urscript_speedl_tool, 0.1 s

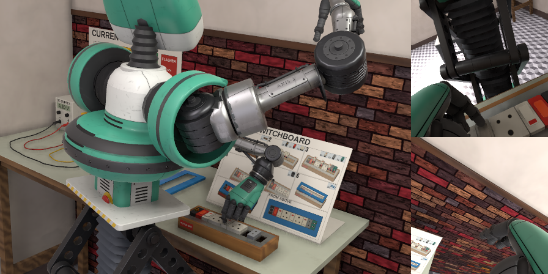R 331 137 1313, 0 100 0, 80 0 60, 96, tips 15 -12 123, 21 106 124, 4 106 125, -13 107 122, -28 104 102. L 110 676 1346, -24 96 17, 59 1 81, 11, tips 15 -27 124, 16 -64 125, 6 -43 73, -10 -40 66, -21 -39 59. Base. Camera 744, 2 31 95, 100 -6 0

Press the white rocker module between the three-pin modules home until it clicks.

speedl(in_tool([0.000, 0.000, 0.000, 0.00, 0.00, 0.00]), a=5) # right
rq_move(0) # right
set_thumb([0.000, 0.000, 0.000]) # right
set_index([0.000, 0.000, 0.000]) # right
set_middle([0.000, 0.000, 0.000]) # right
set_ring([0.000, 0.000, 0.000]) # right
set_little([0.000, 0.000, 0.000]) # right
speedl(in_tool([-0.007, -0.003, 0.023, 0.00, 0.00, 0.00]), a=5) # left
rq_move(242) # left
set_thumb([0.000, -0.079, -0.014]) # left
set_index([0.004, 0.072, -0.014]) # left
set_middle([-0.005, 0.000, -0.017]) # left
set_ring([0.000, 0.000, 0.000]) # left
set_little([-0.010, 0.000, -0.015]) # left
set_base([0.000, 0.000, 0.00])
